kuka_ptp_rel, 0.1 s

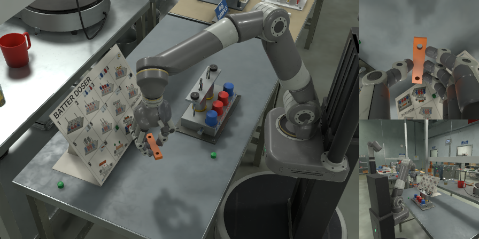R joints -5 22 33 84 -39 91 -18, 549 275 975, 0 0 -100, 87 49 1, 20, tips 0 -24 176, 30 20 178, 0 19 178, -30 19 178. Torso joints 574. Base. Camera 371 1246 2017, 7 -72 -69, -99 -13 3

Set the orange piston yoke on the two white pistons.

PTP_REL {A1 2.00, A2 -2.94, A3 -0.89, A4 2.29, A5 1.76, A6 0.19, A7 0.86}
GRIP(4.5)
